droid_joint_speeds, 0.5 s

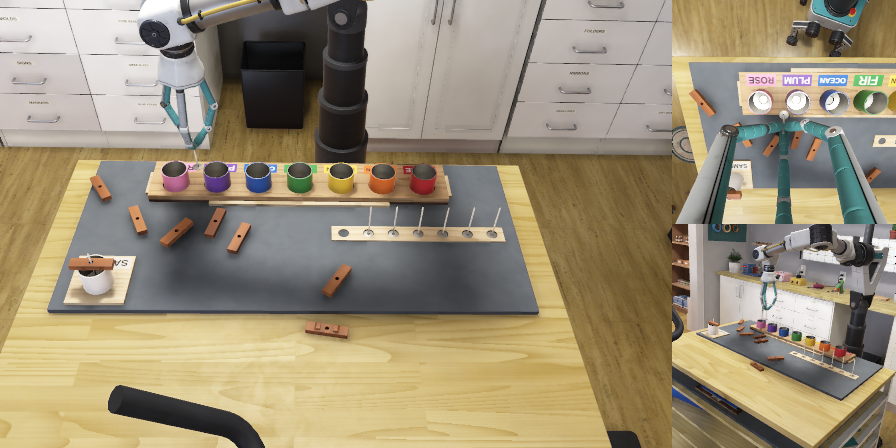R joints 118 59 82 109 -98 -71 -154, -164 -597 1023, 0 0 -100, 97 -24 0, 0, tips 0 -7 200, 5 3 200, -5 3 200. Torso joints 458. Base. Camera 334 -1473 1818, -15 67 -72, 97 26 3

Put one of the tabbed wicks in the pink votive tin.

[0.02, 0.22, -0.06, -0.12, 0.05, -0.03, -0.10, 1.00, 0.000, 0.000, 0.000, 0.000, 0.000, 0.000, 0.000, 0.000, 0.000, 0.000, 0.000, 0.000, 0.000]
